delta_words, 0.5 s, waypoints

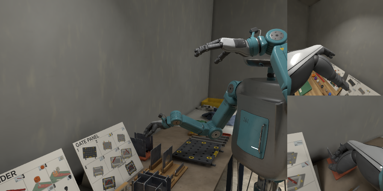R 23 505 1476, -67 72 -17, -27 -3 96, 17, tips 15 31 124, 21 63 125, 4 63 125. L 234 16 929, -64 49 59, 76 30 57, 96, tips 15 12 123, 21 -106 124, 4 -106 125. Camera 686, 0 17 99, 100 -1 0

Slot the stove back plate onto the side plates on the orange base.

R right 50 down 6 near 51 tipnear 1 ccw 35 tipleft 2 close 1t500500500i500499500m500500500 L right 0 tipaway 0
